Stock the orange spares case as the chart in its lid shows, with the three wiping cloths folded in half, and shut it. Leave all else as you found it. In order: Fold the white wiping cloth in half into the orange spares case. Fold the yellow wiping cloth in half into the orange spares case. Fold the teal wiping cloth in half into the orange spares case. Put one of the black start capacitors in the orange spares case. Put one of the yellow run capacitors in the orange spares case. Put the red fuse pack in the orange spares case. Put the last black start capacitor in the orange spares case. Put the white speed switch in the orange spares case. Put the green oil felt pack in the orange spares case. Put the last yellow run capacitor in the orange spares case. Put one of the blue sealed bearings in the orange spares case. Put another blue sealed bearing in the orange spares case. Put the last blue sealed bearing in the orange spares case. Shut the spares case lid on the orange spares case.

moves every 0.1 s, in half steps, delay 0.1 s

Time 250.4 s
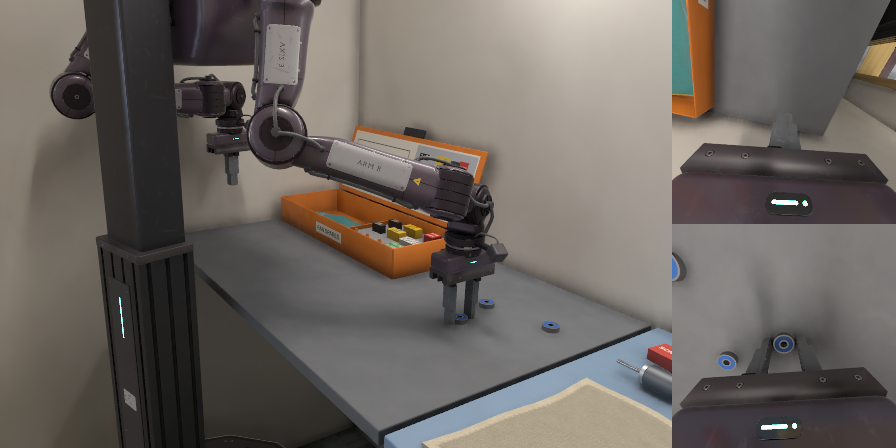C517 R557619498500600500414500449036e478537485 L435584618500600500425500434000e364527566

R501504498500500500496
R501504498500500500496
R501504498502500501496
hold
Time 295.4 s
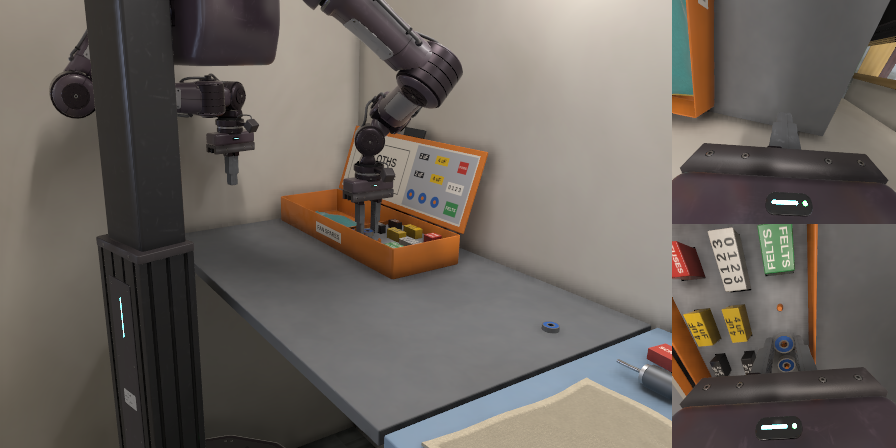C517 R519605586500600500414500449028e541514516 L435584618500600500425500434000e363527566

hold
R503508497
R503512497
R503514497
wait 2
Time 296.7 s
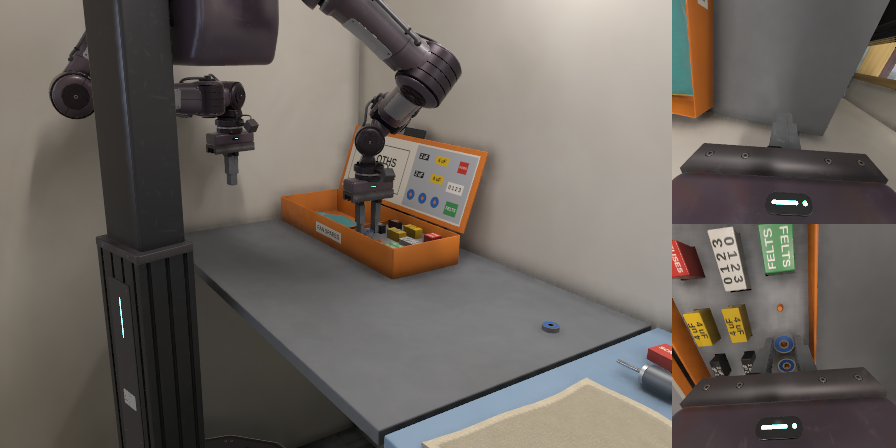C517 R519606586500600500414500448028e541514517 L435584618500600500425500434000e363527566

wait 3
R501516496
R502520494
R502522494
R502522494
R502522494
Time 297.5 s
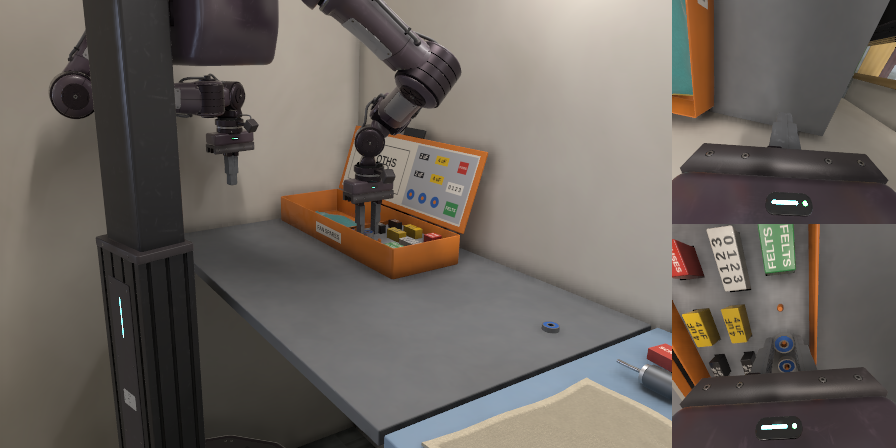C517 R519606586500600500414500448028e541514516 L435584618500600500425500434000e363527566

hold
R501520496
R501522496
R502522494
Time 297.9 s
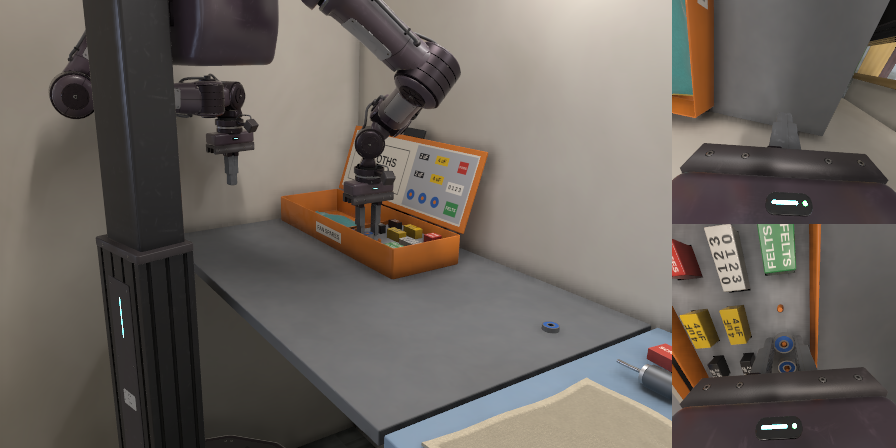C517 R519607586500600500414500448028e540515517 L435584618500600500425500434000e363527566

R502520494
R502520494
R502522494500500500500
R501522496
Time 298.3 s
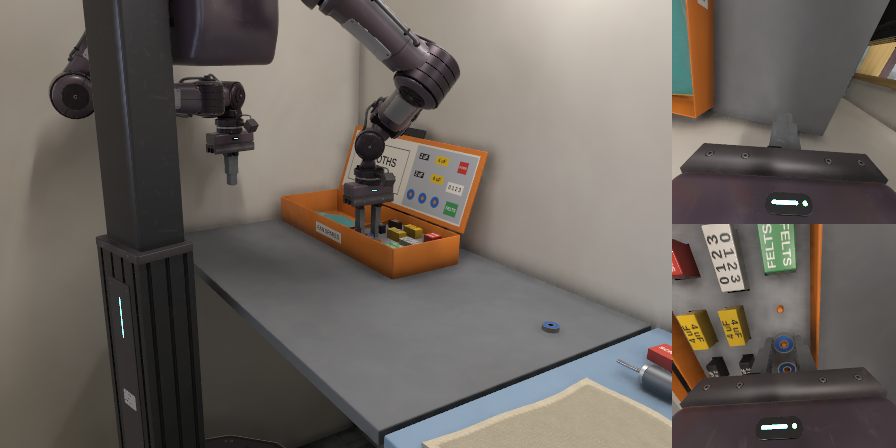C517 R519608586500600500414500448028e540515517 L435584618500600500425500434000e363527566

hold
hold
R502510494500500500510
R502504494500500500508
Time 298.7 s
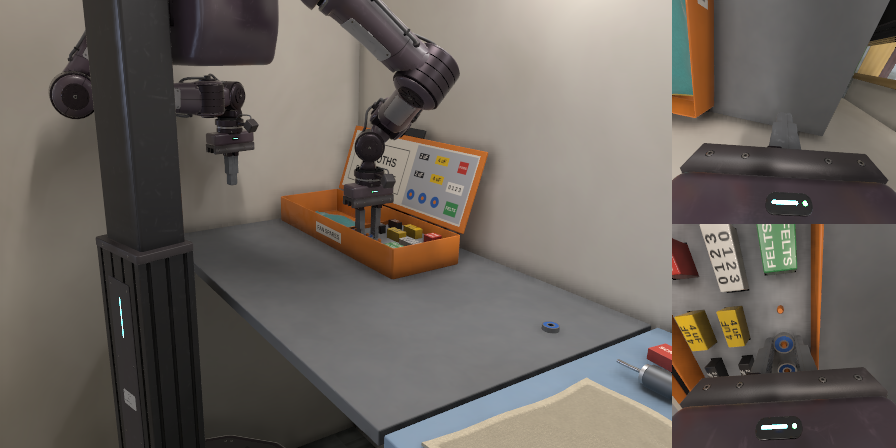C517 R519609586499600500415500448028e540515517 L435584618500600500425500434000e363527566

hold
R501502496
hold
hold
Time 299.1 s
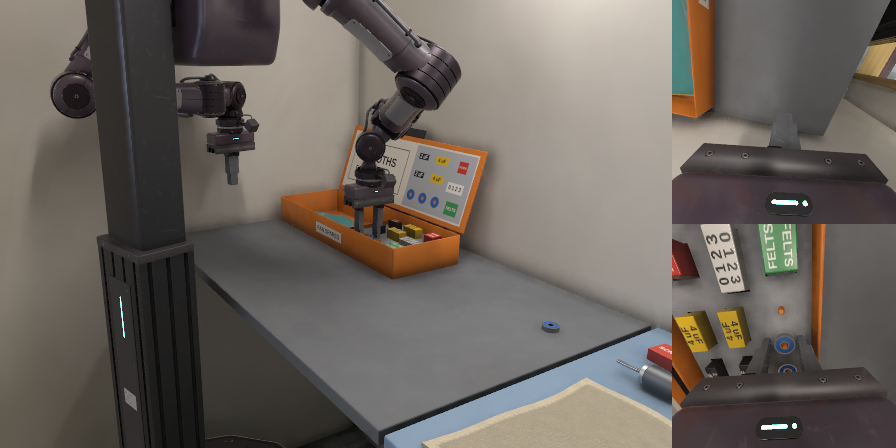C517 R519609586499600500415499448036e540515516 L435584618500600500425500434000e363527566

R500494497
R500486497
R501480498
R500476497
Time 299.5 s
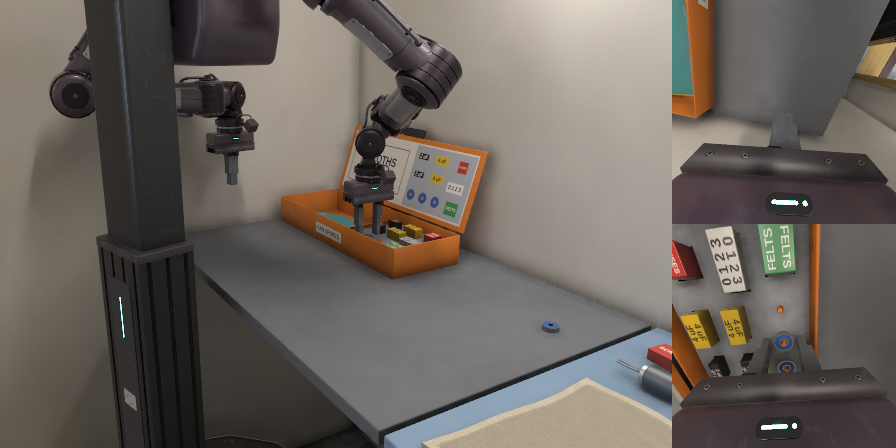C517 R519606585499600500415499448036e541515516 L435584618500600500425500434000e363527566

R500472497
R500472497
R500484497
hold
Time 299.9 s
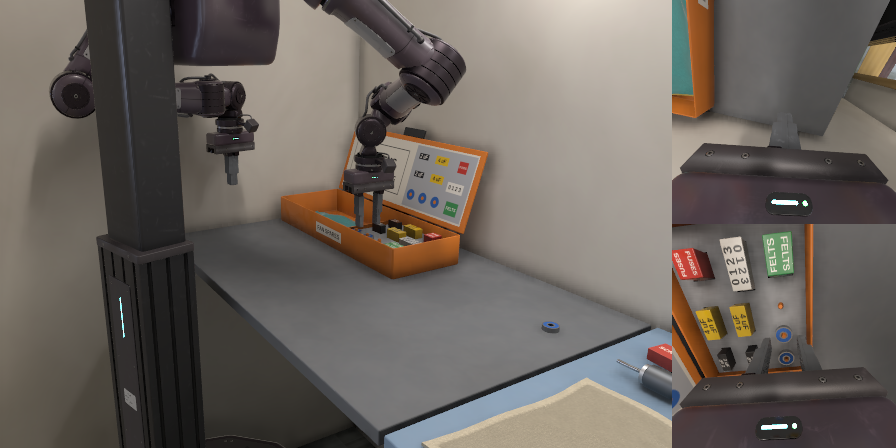C517 R519600585500600500414500448036e542513515 L435584618500600500425500434000e363527566

hold
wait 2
R514498481500500500510
R529494461
R543494445
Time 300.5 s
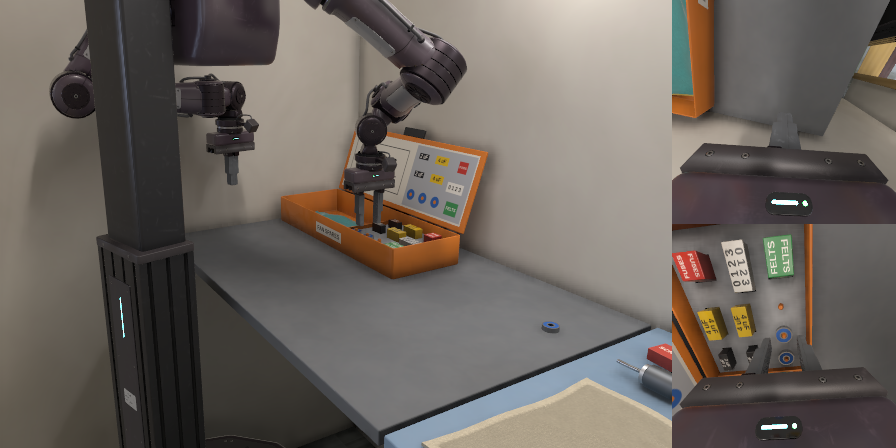C517 R520599584500600500415499448036e543512514 L435584618500600500425500434000e363527566

R552492434
R558492428
R556496427
R555500428
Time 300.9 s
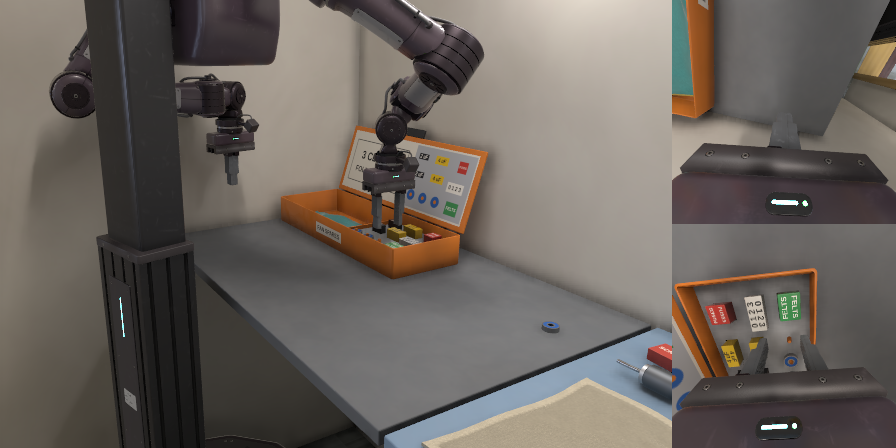C517 R531597570500600500414500448046e547507500 L435584618500600500425500434000e363527566

R556500430
R555500428
R556502427501500498500
R558502428
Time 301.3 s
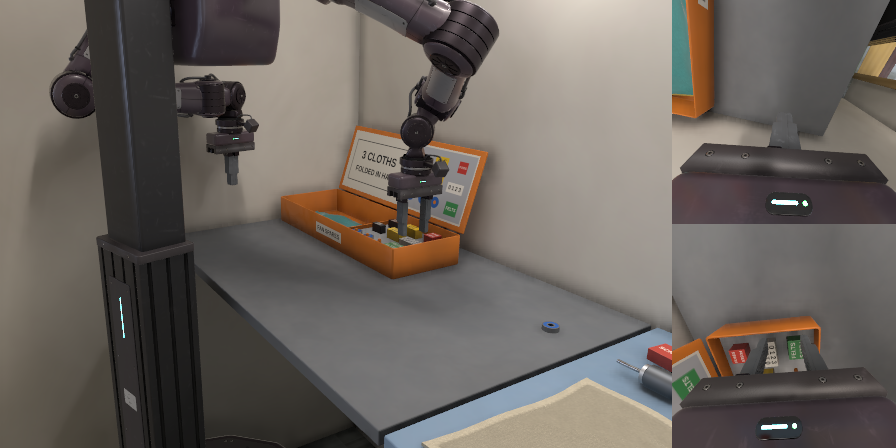C517 R543596555500600500414499448046e548499485 L435584618500600500425500434000e363527566

R558502428
R555502428
R555502428
R558502428
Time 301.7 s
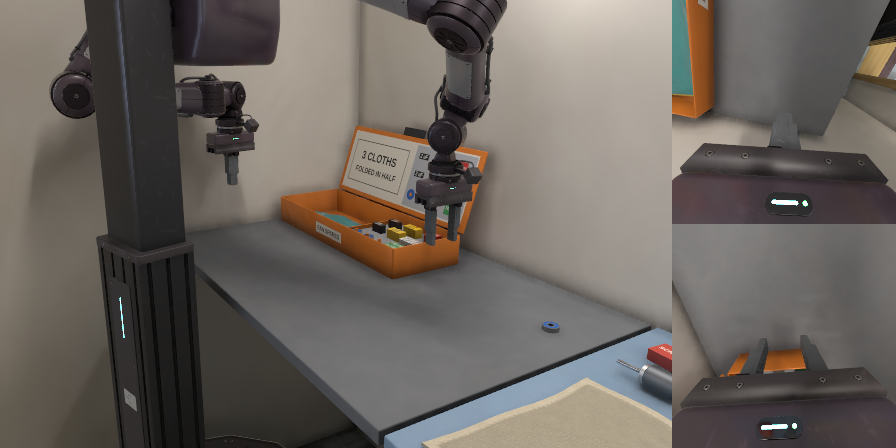C517 R556596539500600500415500448046e547490474 L435584618500600500425500434000e363527566

R557504425
R557506425
R559508427
R559510427
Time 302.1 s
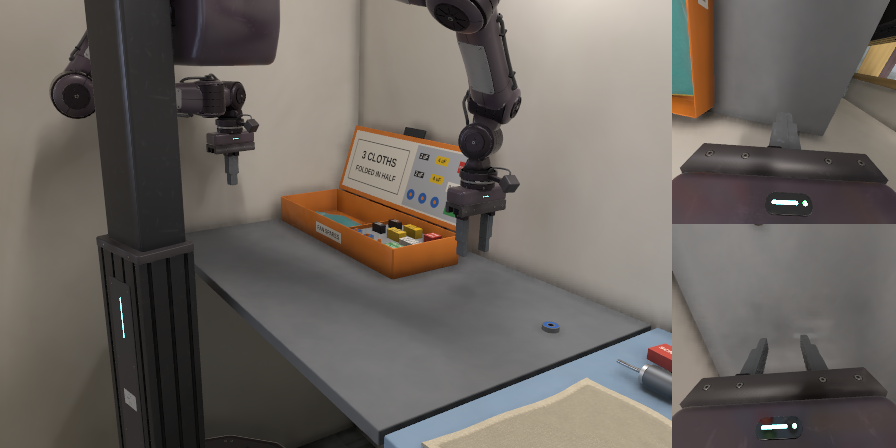C517 R570596521500600500415500448046e545482466 L435584618500600500425500434000e363527566

R556510427
R555510428
R552514431
R549524434
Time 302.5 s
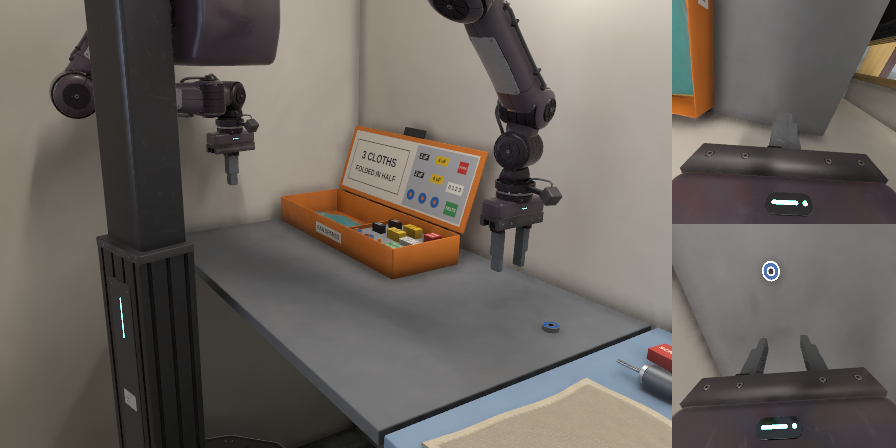C517 R581598508500600500415500448046e544480465 L435584618500600500425500434000e363527566

R546534442
R541544450e509524524
R533550457e510528528
R525544471
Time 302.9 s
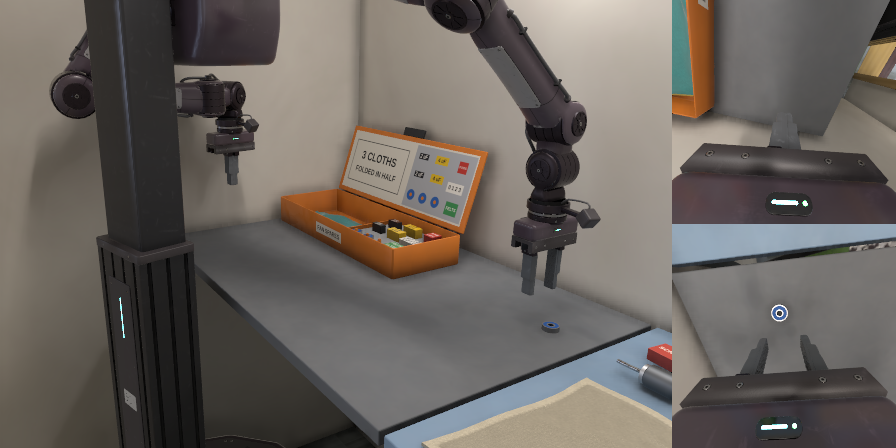C517 R591605495500600500415500448046e545485467 L435584618500600500425500434000e363527566

R516532479
R508518488
hold
hold
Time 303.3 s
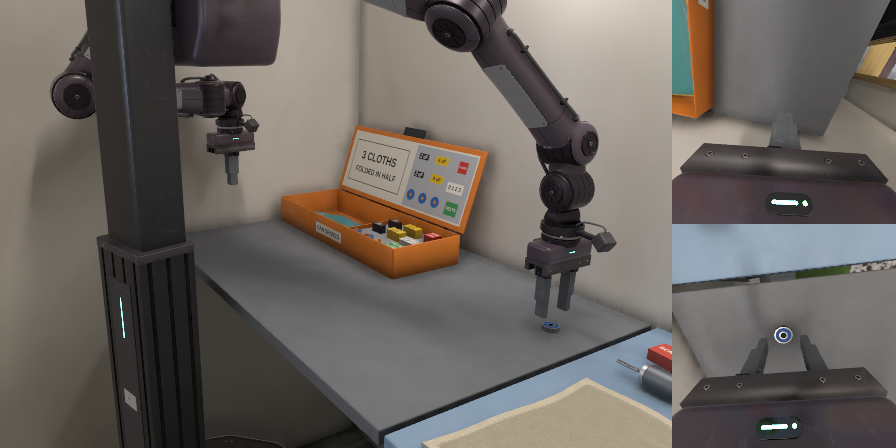C517 R595611490500600500415500448046e545490472 L435584618500600500425500434000e363527566

R501502496
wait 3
R500504497
hold
hold
R501504498
hold
R501508498
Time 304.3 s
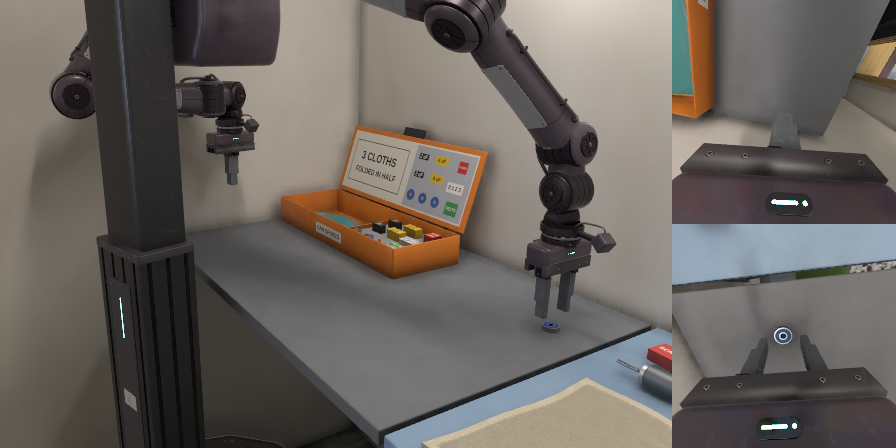C517 R595611490500600500414500448046e545490472 L435584618500600500425500434000e363527566

R501518498
R500524497
R500524497
R501524498
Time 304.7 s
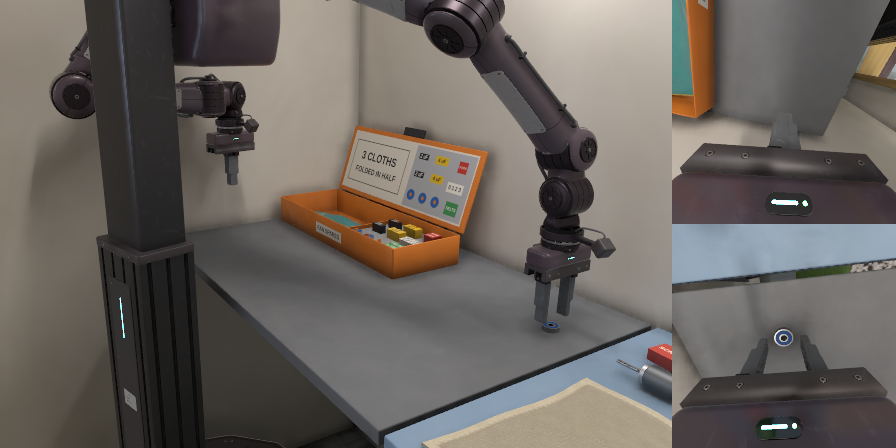C517 R596615490500600500415500448046e545493474 L435584618500600500425500434000e363527566

R502526501
R501520498
hold
hold
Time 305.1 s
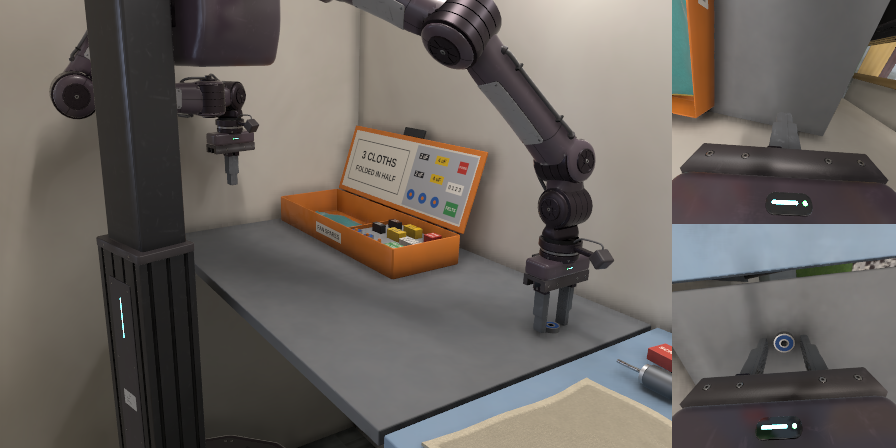C517 R596619490500600500414500448046e545496476 L435584618500600500425500434000e363527566

hold
R501504498500498500460
R501504498500498500460
R501504498502500501460
hold
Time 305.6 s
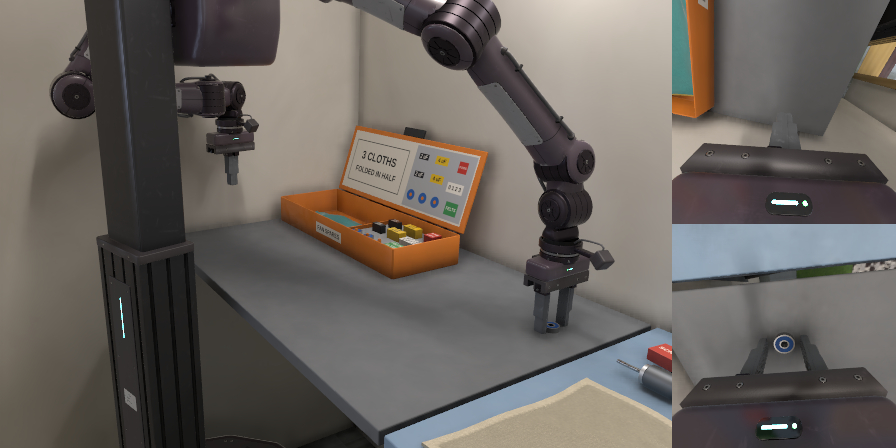C517 R596619490500600500415500447045e545496476 L435584618500600500425500434000e363527566

R500504497500500500469
hold
hold
hold
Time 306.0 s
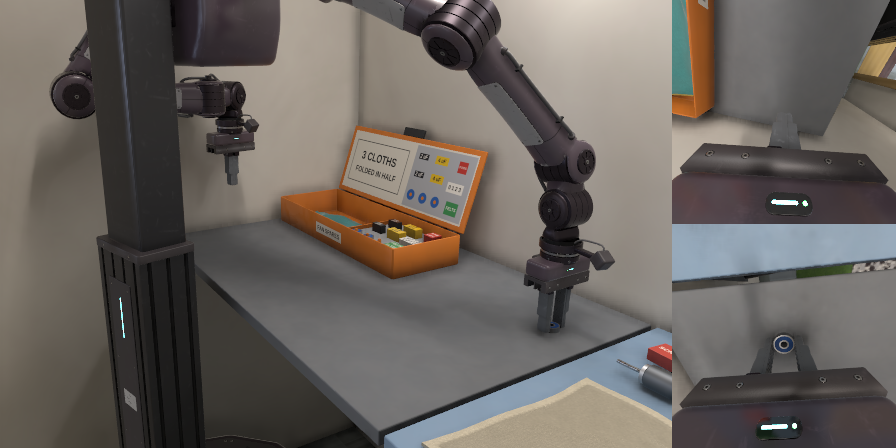C517 R596619490500600500415500447028e545496477 L435584618500600500425500434000e363527566

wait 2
R500484497
R498462499
R493452508
R483452520
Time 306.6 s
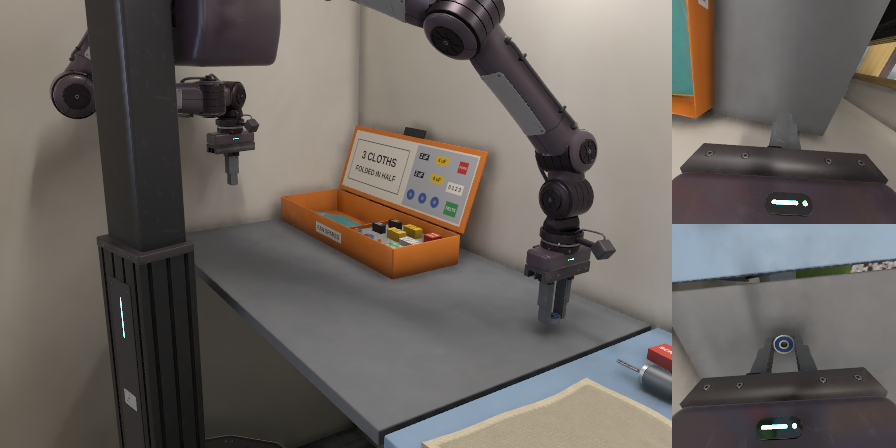C517 R595611491500600500415500448028e545490472 L435584618500600500425500434000e363527566

R467456538
R454462553
R448470563
R446476565
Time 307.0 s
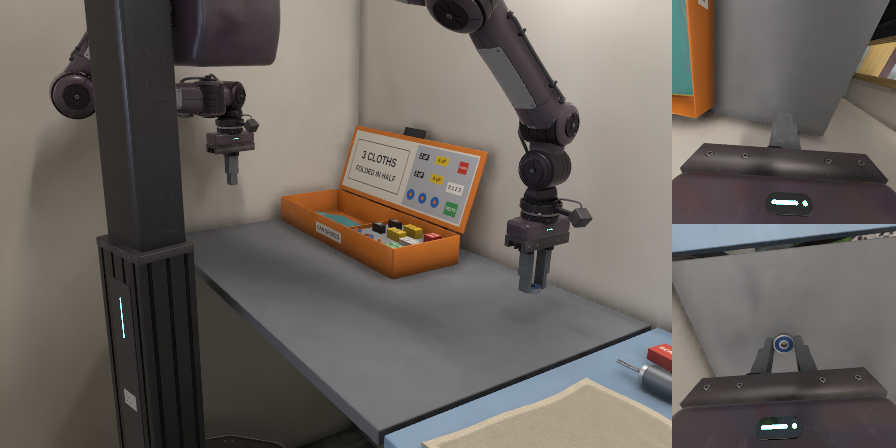C517 R587603500500600500415500448028e545484467 L435584618500600500425500434000e363527566

R447482560
R450486557
R450490557
R449492559
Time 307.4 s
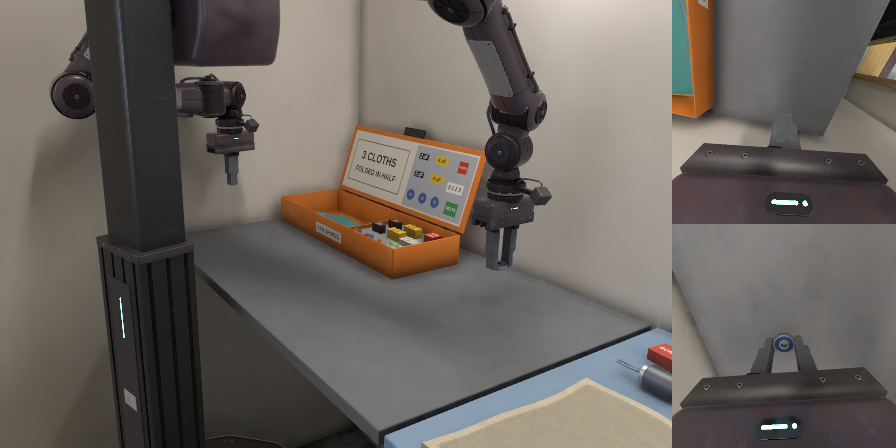C517 R576598515500600500415500448028e545482466 L435584618500600500425500434000e363527566

R449494559
R449496559
R449500559
R452502559
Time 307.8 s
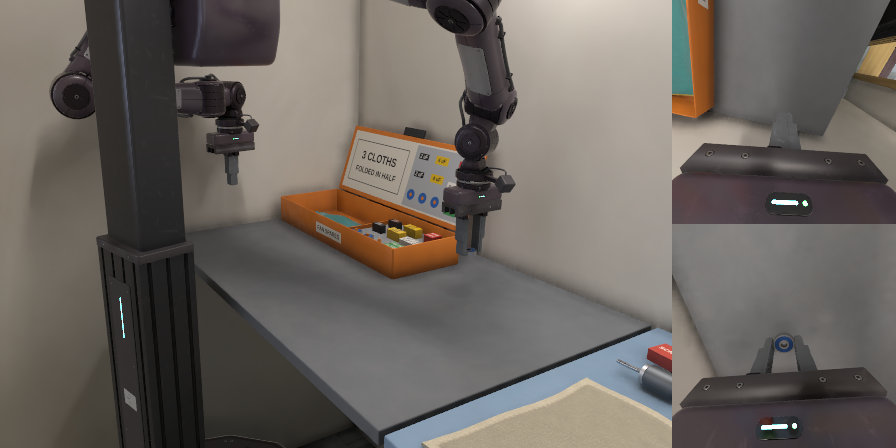C517 R564596529500600500415500448028e545485468 L435584618500600500425500434000e363527566

R450504557e512524537
R449504559
R449504559
R450504557
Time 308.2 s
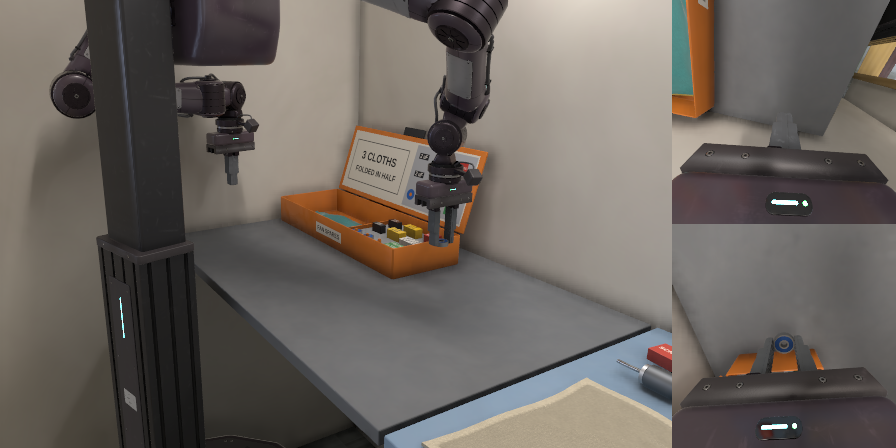C517 R553597542500600500415500447028e547490475 L435584618500600500425500434000e363527566

R452504559
R449504559
R447506557
R449510559
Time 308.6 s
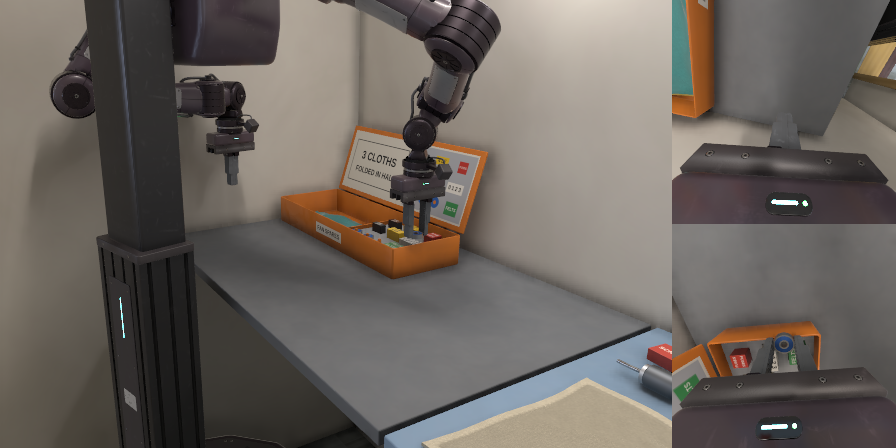C517 R542597556500600500415500447028e548498485 L435584618500600500425500434000e363527566

R449512559
R450514557
R457518550
R466522539
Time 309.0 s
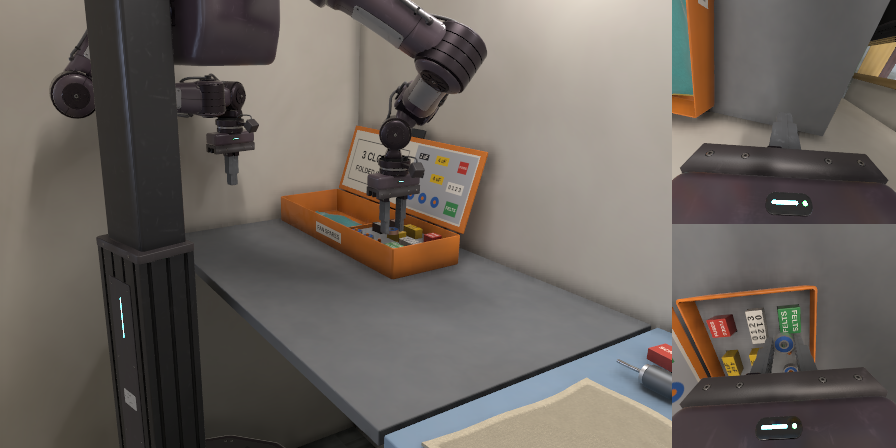C517 R530599570500600500415500447028e546507497 L435584618500600500425500434000e363527566

R478522526
R484520515
R490514505
R498506499
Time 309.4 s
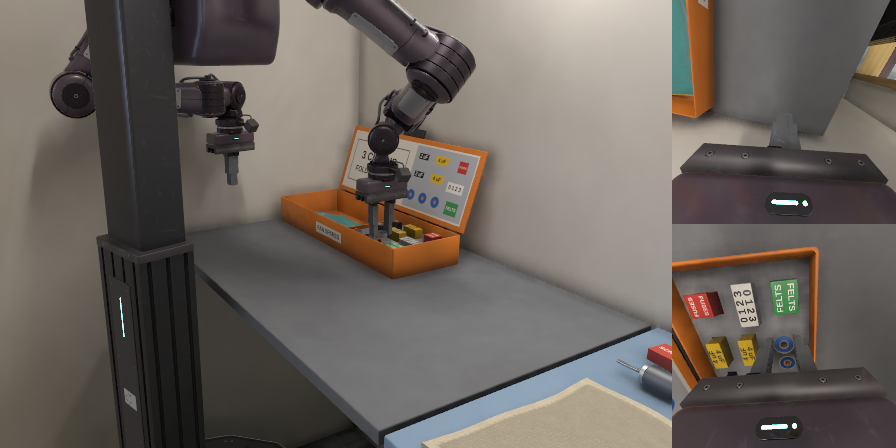C517 R525604576500600500415500447028e544511505 L435584618500600500425500434000e363527566

hold
hold
R500504497
R498506496501502498500
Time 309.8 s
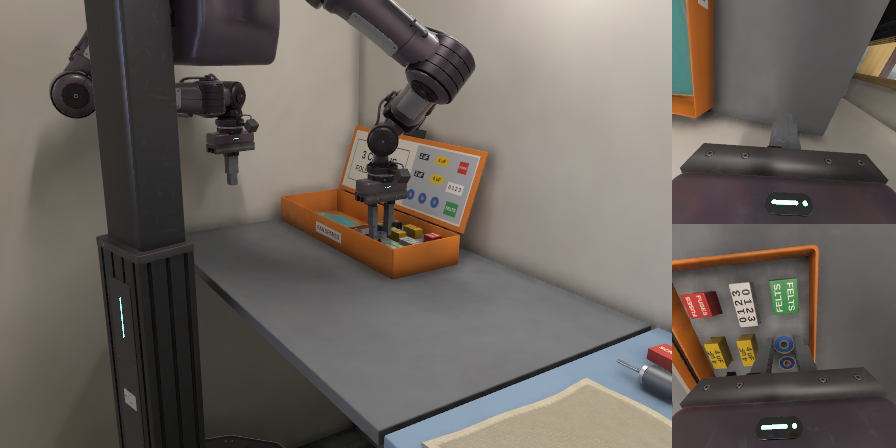C517 R526604576500600500415500447028e544512505 L435584618500600500425500434000e363527566

R498508496
R500508497
R501508498
R500508497
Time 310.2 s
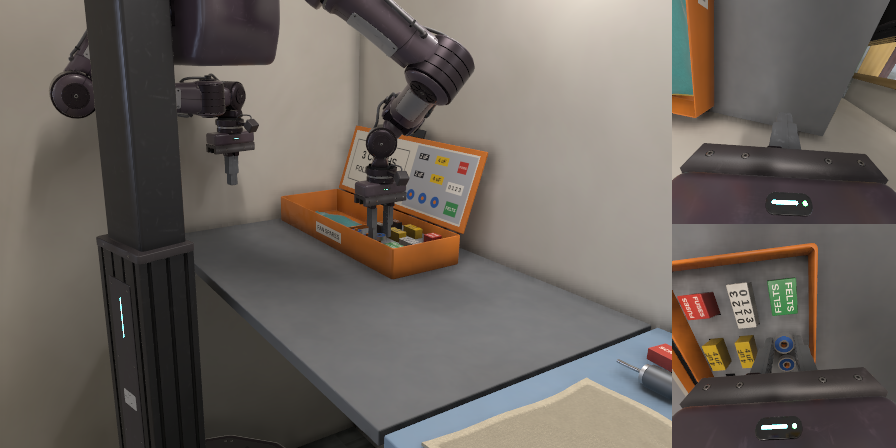C517 R525605575500600501414501448028e543512505 L435584618500600500425500434000e363527566

R500506497
hold
hold
R501506498
R500512497
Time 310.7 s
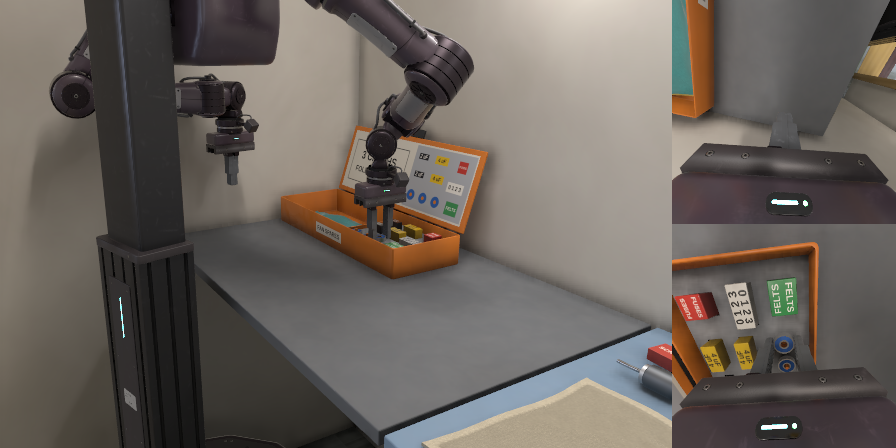C517 R525606575500600501414501448028e543512505 L435584618500600500425500434000e363527566

R500518497
R501520496
R501520496
R501520496
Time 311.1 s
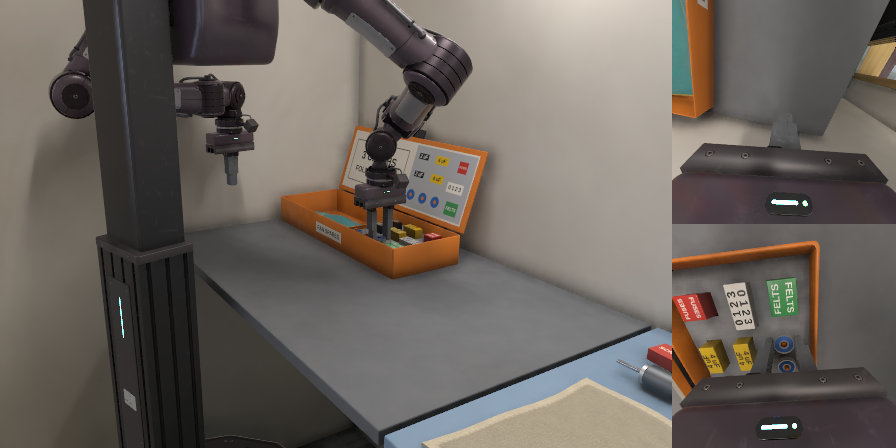C517 R525606575500600501414501448028e543512505 L435584618500600500425500434000e363527566

R501520496
R500520497
R500520497
R501520496
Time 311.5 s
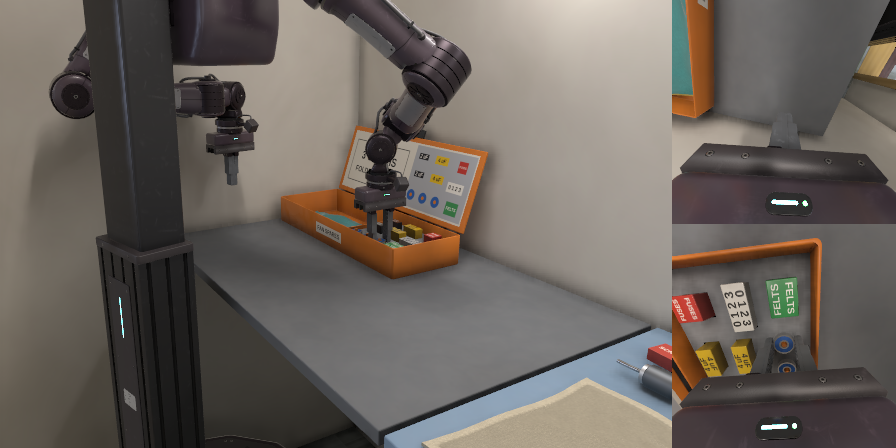C517 R525608575500600501414501448028e543513505 L435584618500600500425500434000e363527566

R501520496
R501520496
R501522496
R501522496
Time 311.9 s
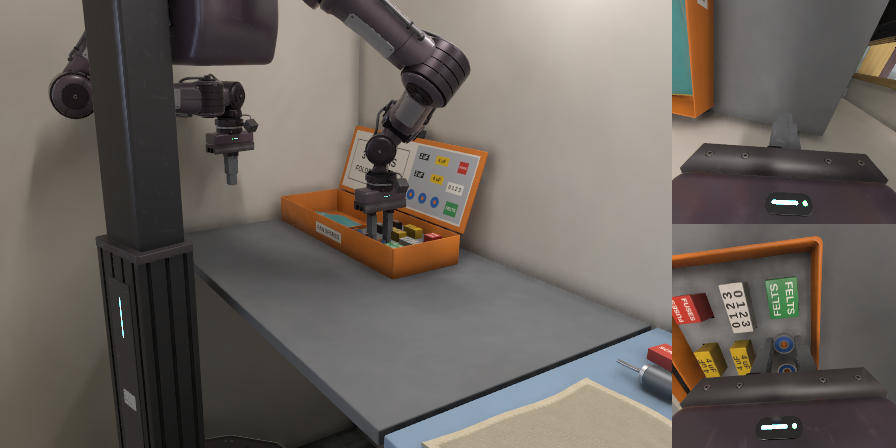C517 R525609575500600501414501449029e542513506 L435584618500600500425500434000e363527566

R501522496
R501522496
hold
R501524496
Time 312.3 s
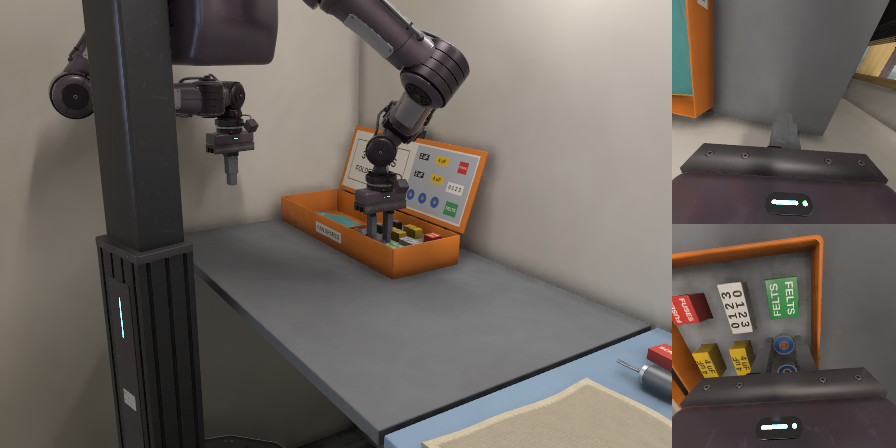C517 R525609575500600500414500449028e542513506 L435584618500600500425500434000e363527566

hold
hold
R501512496501500498510
R501504496501500498508
R501502496
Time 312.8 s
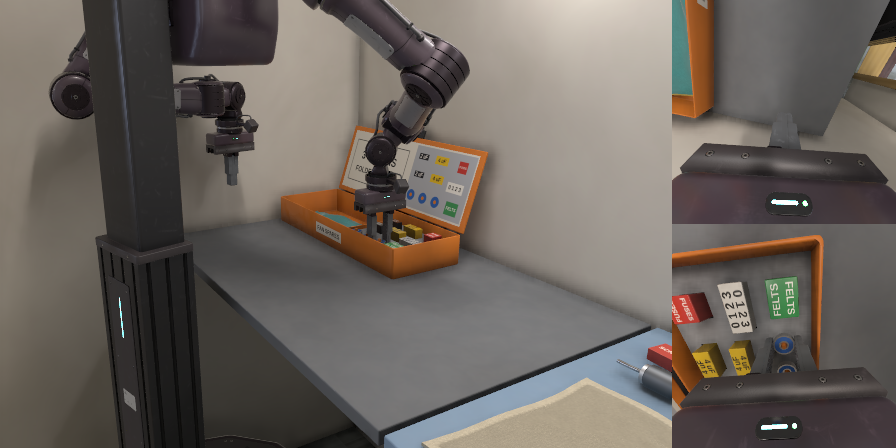C517 R525609575500600500414500448028e542514506 L435584618500600500425500434000e363527566

hold
hold
R498500493
R500494494
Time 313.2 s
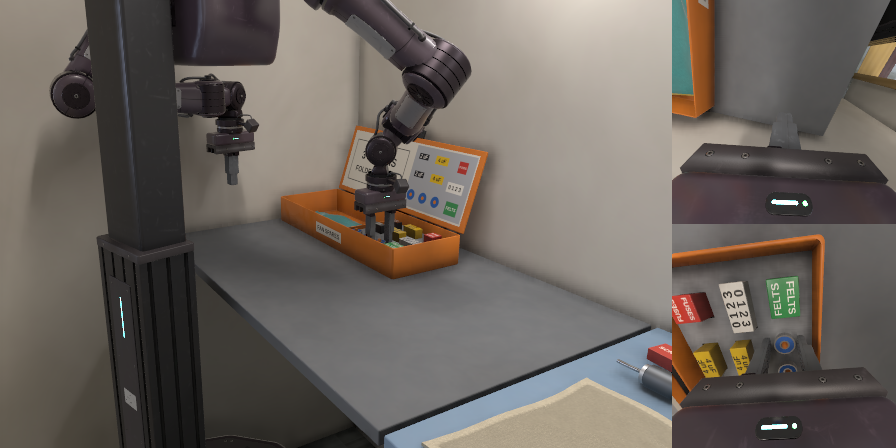C517 R525609576501600500414501448036e542513505 L435584618500600500425500434000e363527566

R500488497
R500480500
R500474500
R500472497
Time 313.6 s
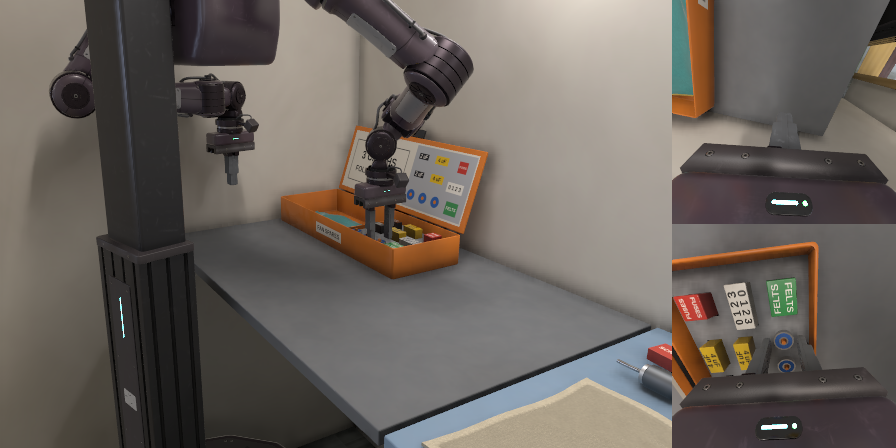C517 R525605575501600500414501448036e543512505 L435584618500600500425500434000e363527566

R501474496
R501486496
R500498497
hold
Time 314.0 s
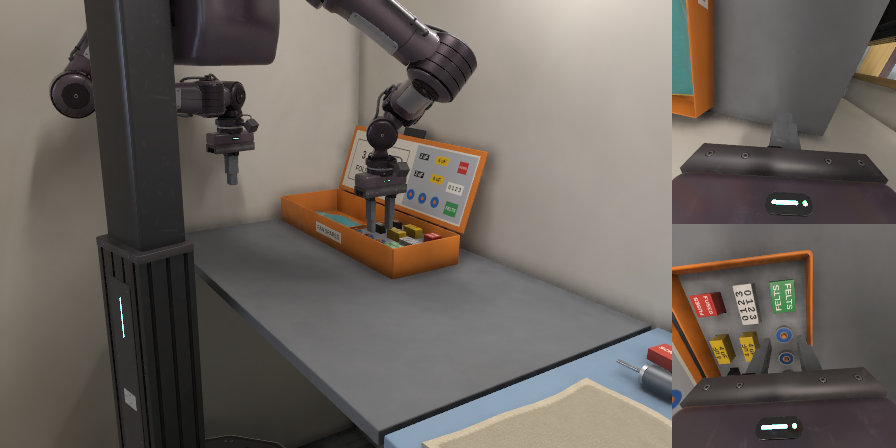C517 R525600575501600500414501448036e544511504 L435584618500600500425500434000e363527566

hold
R502482501500492497540
R503462505498486493540e516478533
R503448508498480490540e526462549
R504442514496474486540e528454559
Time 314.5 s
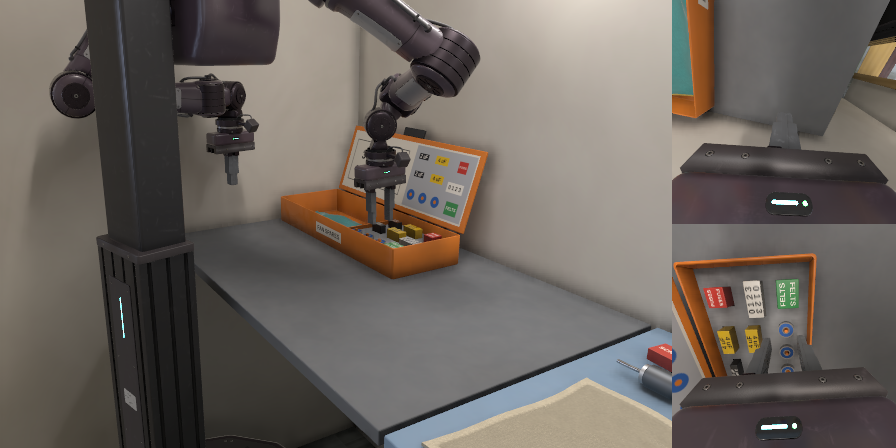C517 R526594576504600500419503442039e546509506 L435584618500600500425500434000e363527566

R505448518496472483540e522456567
R506456521496472486538e516454570
R505460525496470486500e514446576
R506462529496470486500e510438580
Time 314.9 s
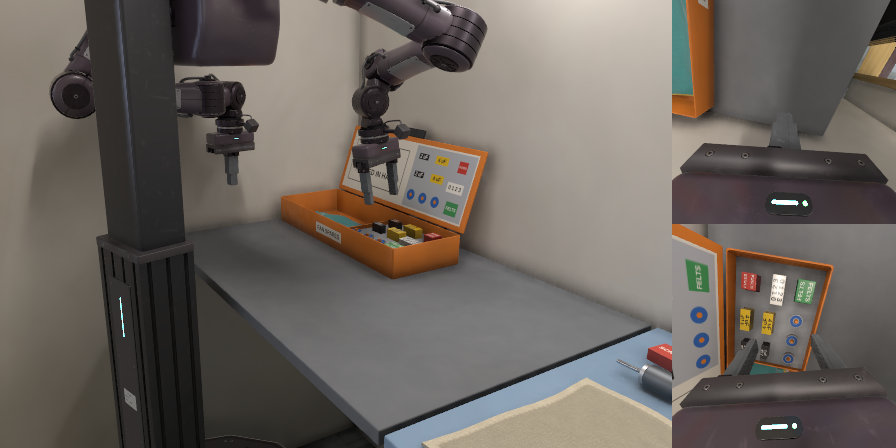C517 R527581582517599500436511424076e552496520 L435584618500600500425500434000e363527566

R508466531498472485500e502440576
R506468532498472485500e494442577
R507470535495472485500e489450573
R508472536495472485500e485452569
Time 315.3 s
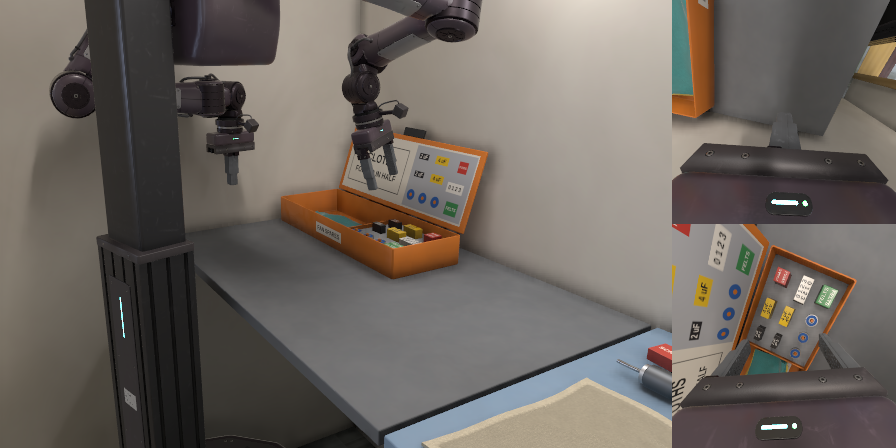C517 R528574589527596501454514413098e552487530 L435584618500600500425500434000e363527566

R507472538498472485500e484446563
R508472539498472485500e480450559
R510472538496472486500e475450556
R511470536496472486500e478442550
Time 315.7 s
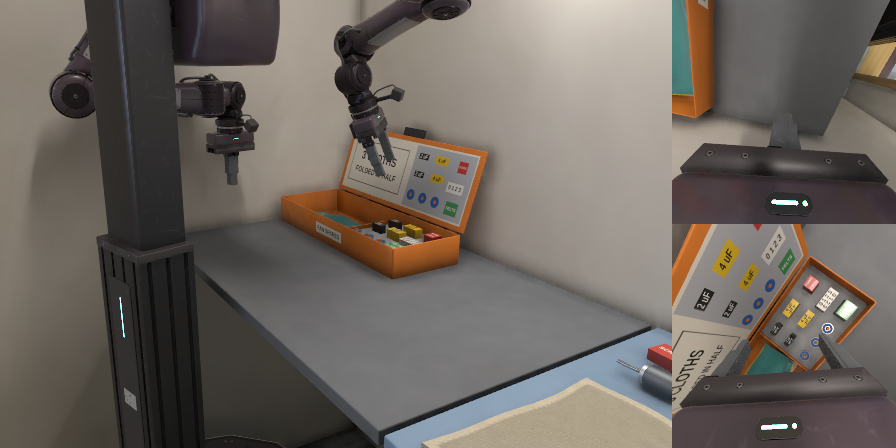C517 R530568598537593505476516404098e550477542 L435584618500600500425500434000e363527566

R511468536498472485500e476442548
R511466536498472485500e473446540
R511464536498472485500e479468530
R511464536498472485500
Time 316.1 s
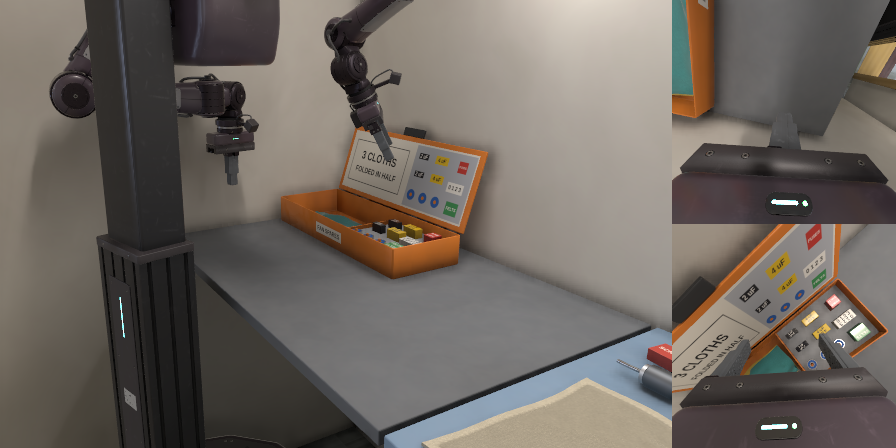C517 R533559608547587513502514401098e545464551 L435584618500600500425500434000e363527566

R514466536496472486500
R515466537496472486500
R515470540498472485500
R518474543498472485500
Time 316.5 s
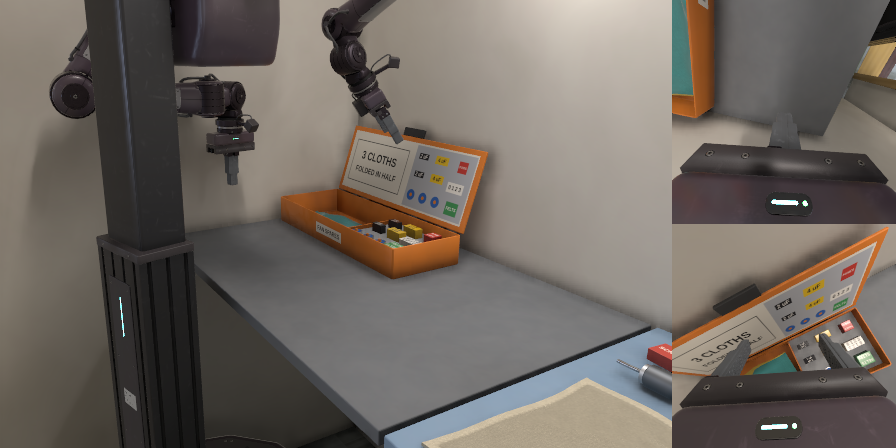C517 R535552616552583520522510403098e543460553 L435584618500600500425500434000e362527567

R523480544498472485500
R526488544498472485500
R533494545498474487500
R537496543498478490500
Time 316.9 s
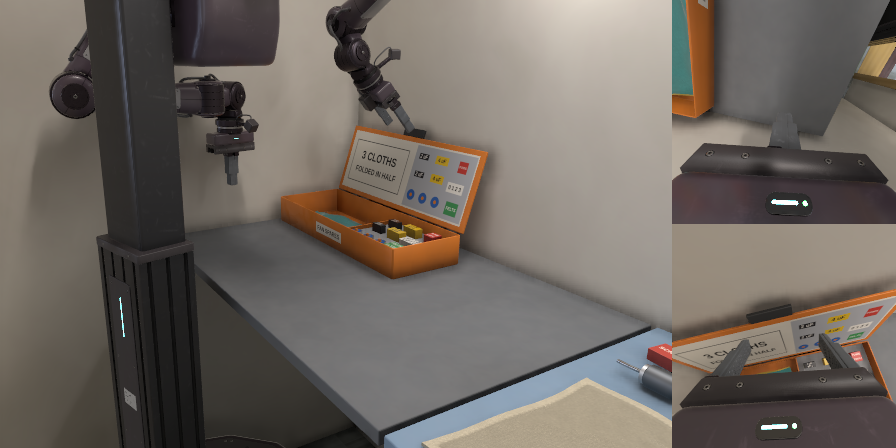C517 R541548627556577530543504410098e542457555 L435584618500600500425500434000e363527567

R532498533499484492500
R523500523500490494500
R512500511
R503500500501498498500
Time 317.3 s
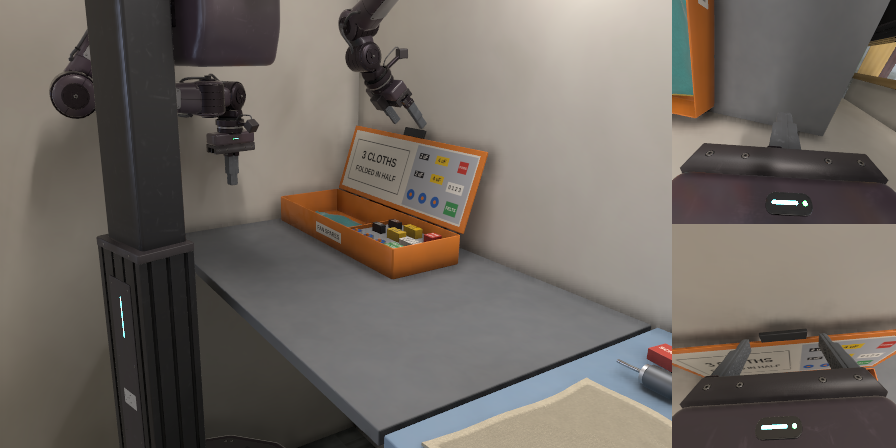C517 R547548635557575535552500415098e542457555 L435584618500600500425500434000e362527567

hold
hold
hold
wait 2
R500500494
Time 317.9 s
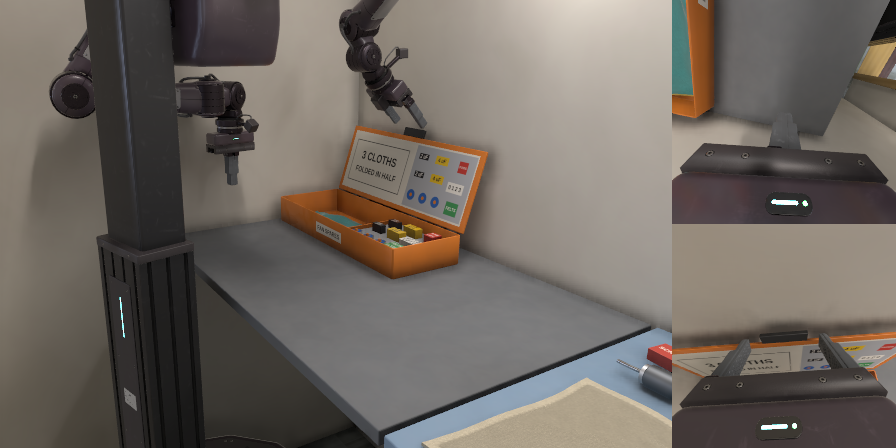C517 R547547635557574536553500415098e542457555 L435584618500600500425500434000e362527567

hold
hold
hold
R501504498
R503506500
